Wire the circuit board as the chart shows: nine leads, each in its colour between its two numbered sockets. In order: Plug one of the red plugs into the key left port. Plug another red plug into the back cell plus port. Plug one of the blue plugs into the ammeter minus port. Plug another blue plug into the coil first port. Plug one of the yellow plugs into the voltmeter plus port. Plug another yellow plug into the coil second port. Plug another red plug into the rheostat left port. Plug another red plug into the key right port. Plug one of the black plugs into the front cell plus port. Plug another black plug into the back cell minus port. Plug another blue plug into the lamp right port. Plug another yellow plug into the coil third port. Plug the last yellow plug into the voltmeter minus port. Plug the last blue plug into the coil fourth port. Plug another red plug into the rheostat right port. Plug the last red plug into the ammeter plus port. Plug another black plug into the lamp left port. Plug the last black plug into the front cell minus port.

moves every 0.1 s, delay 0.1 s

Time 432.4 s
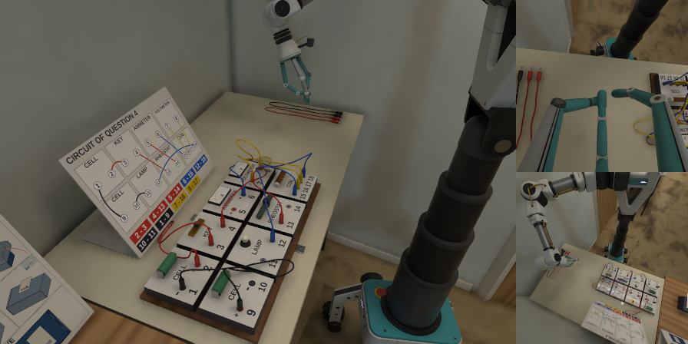C536 R543634538540586468424512436020t500499697i523513699m518489678e595527566

R532508528511517483500e501504500
R533511531511517484500e498503499
R532516535511517484500e494507497
R531521539510517485500
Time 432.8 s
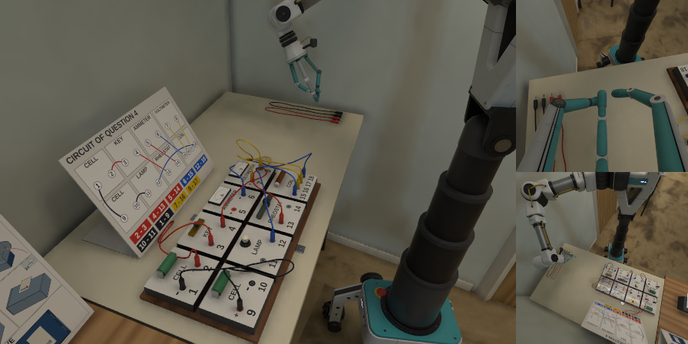C536 R553637548549581469417533454020t500499697i523513699m518489678e596528566

R530529544508513488500
R528535549
R525541552
R523543551
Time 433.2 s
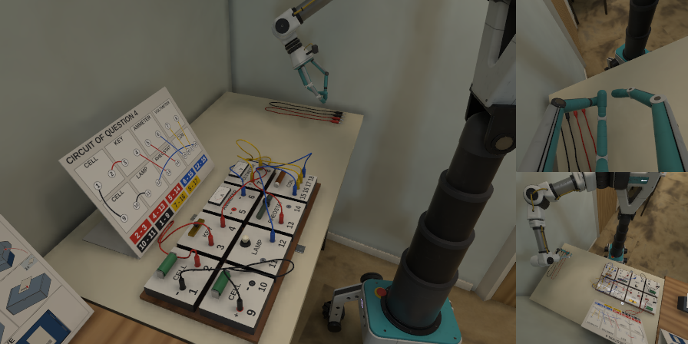C536 R563646562555577468417546469020t500499697i523513699m518489678e594534565

R520543545
R518540537
R516535524e481535484
R513528513e485528486
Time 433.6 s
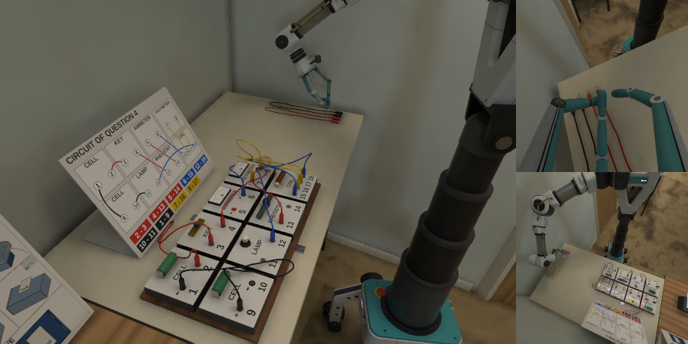C536 R569660576555577468417547469020t500499697i523513699m518489678e589545561

R509518505
hold
R503502499501500500500
hold
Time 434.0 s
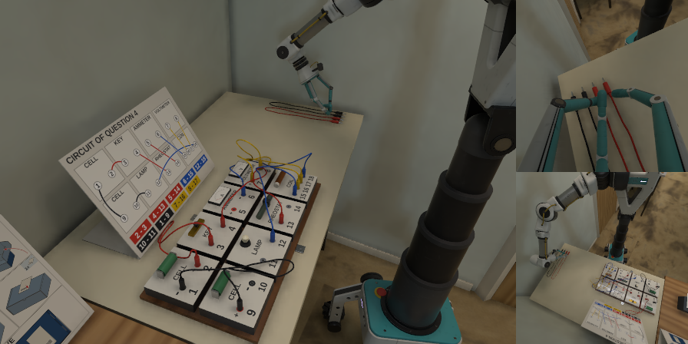C536 R572666579555577468417546469020t500499697i523513699m518489678e587548559

hold
hold
R505503494
R508509491
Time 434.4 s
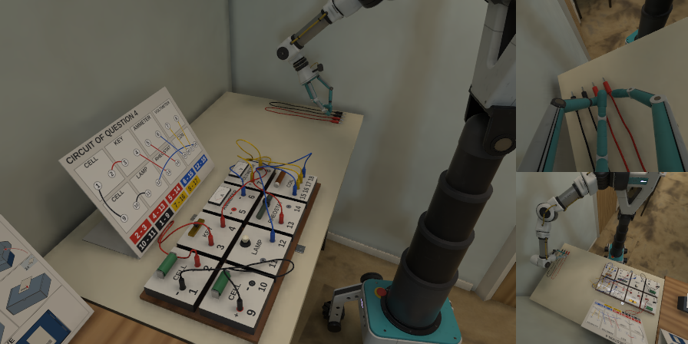C536 R572667579555577468417547469020t500499697i523513699m518489678e587549559

R511515488501500500500
R512517488
R511515490
R510511492
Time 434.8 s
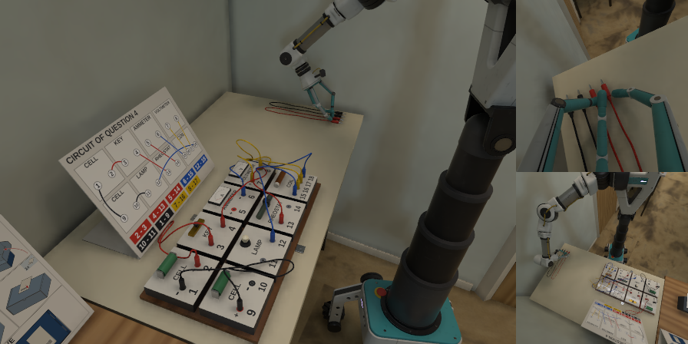C536 R575672576556577469417547469020t500499697i523513699m518489678e588550559

R506506495
R504502497
hold
hold
Ri488493498
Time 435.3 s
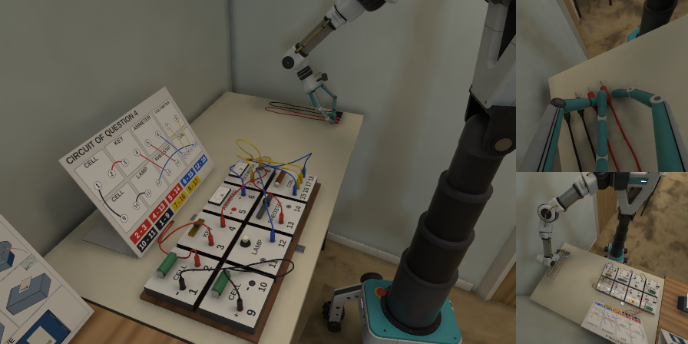C536 R576674575555577469417547469020t500499697i523513699m518489678e589551559

Ri485491495
Rt500499501i485491495
Ri485492494
Ri485492494
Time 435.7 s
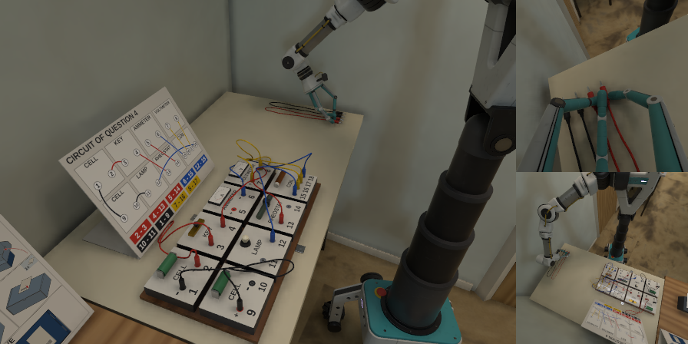C536 R576674575555577469417547469016t500496698i516509697m518489678e589551559

Rt500505499
Rt500509497
Rt500512495i487493495
Rt500514493
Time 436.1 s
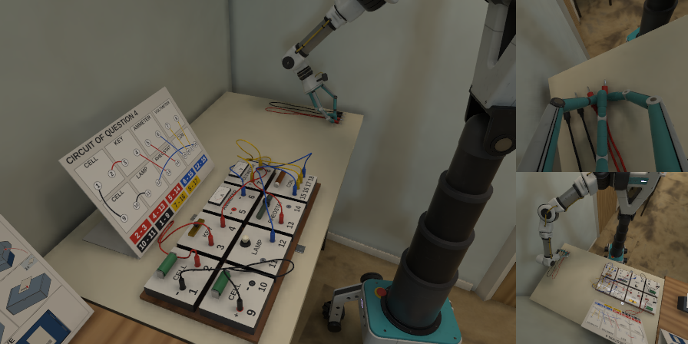C536 R576674575556577469417547469015t500495699i514509696m518489678e589551559

Rt500515493
hold
hold
hold
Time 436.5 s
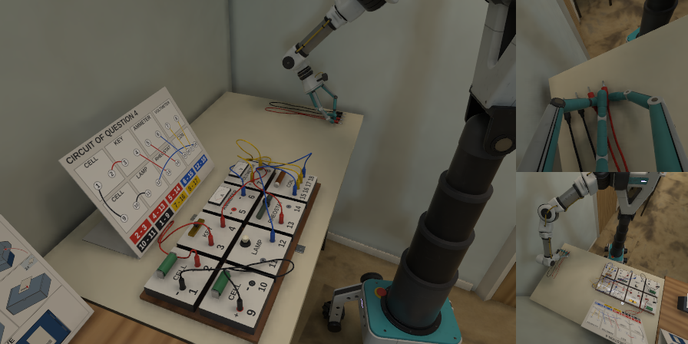C536 R576674575556577469417547469014t500499697i515511696m518489678e589551559

hold
R500489496
R499478492
R495465482e512470513
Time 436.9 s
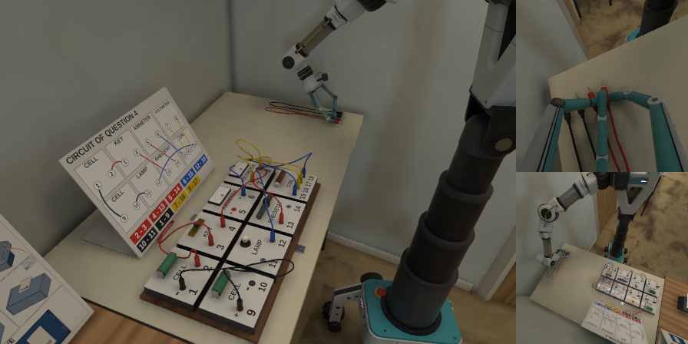C536 R576673575556577469417547469015t500501696i516512697m519490678e590549560

R491456470
R486451458
R483449449
R482450445
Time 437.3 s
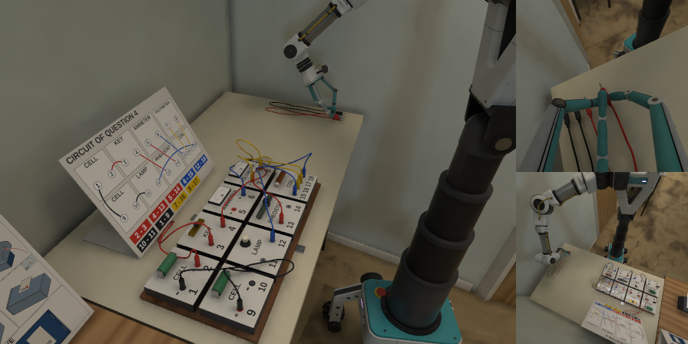C536 R573660566555578469417547469016t500502696i516512697m519490678e596537565

R481451443e506477505
R480454441e501479502
R479458438e494484499
R478464435e486487495
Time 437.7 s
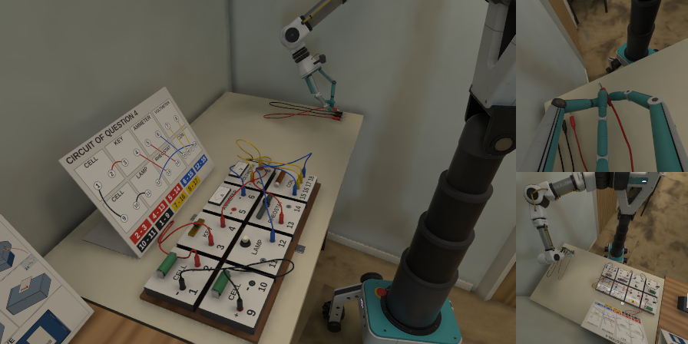C536 R566645548555578470417547469016t500502696i516511697m519490678e598530567

R477470432500500501500
R477475430504500506500
R478479429507500512500
R481483430511501518500e499488500
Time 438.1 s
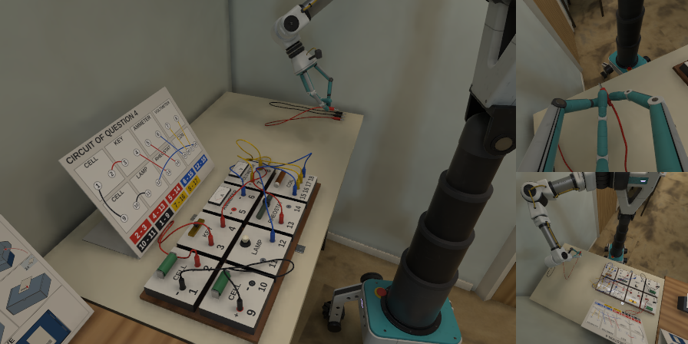C536 R558637527553580471416545470016t500502696i516511697m519490678e594526566

R483487433512501521500e497488499
R484491437513501522500
R485494440513501522500
R485496442513501522500
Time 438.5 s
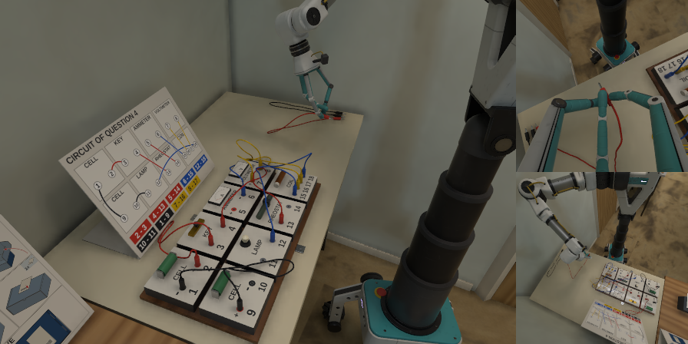C536 R550634508534593484408530476016t500502696i516511697m519490678e591522564

R487497443513501523500
R488498445513501523500
R488498446513501523500
R488498447513501523500
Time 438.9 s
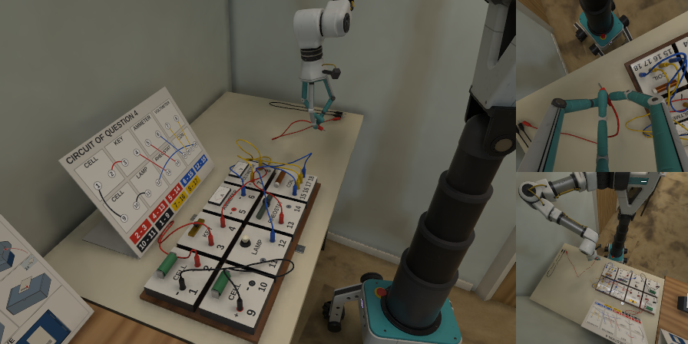C536 R544634491511599499403511480016t500502696i516511697m519490678e581523559

R488499448513501522500
R488499448513500523500e447514455
R488500448513500523500e444515446
R488500447513500523500
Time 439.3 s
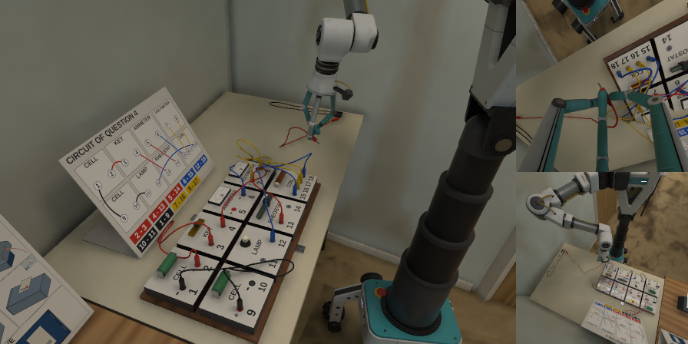C536 R538634476487598515402490480016t500502696i516511697m519490678e563528545

R487501446513501523500
R487502445513501523500
R486503443513501523500e457531413
R485505441513500523500e464530405
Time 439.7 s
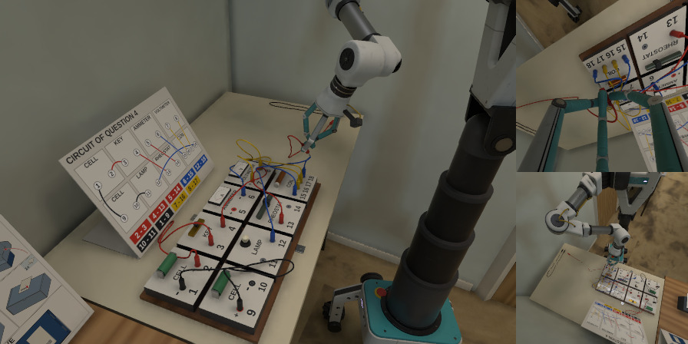C536 R532634461465589529407470478016t500502696i517511697m519490678e546537520

R484509439514500522500e473532401
R485519442513500521500e485538404
R488531448512500520500e496543412
R492539462509500515500e504540434
